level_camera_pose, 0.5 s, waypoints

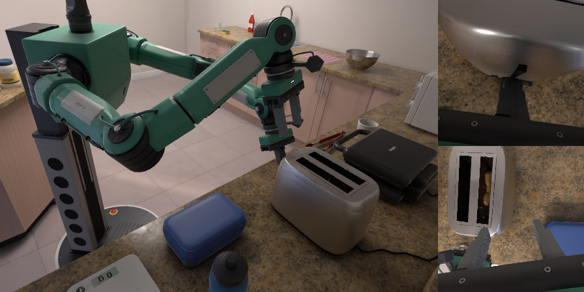R 189 314 604, 31 94 -15, -62 8 -78, 60. L 240 546 746, 30 87 -40, -81 1 -58, 0. Camera 648, 3 53 84, 100 -5 0
R547578401531594485438508422060 L560636436530587460419501442000

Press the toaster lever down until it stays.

R547579401531594485437508422060 L556627441529587460419501442048
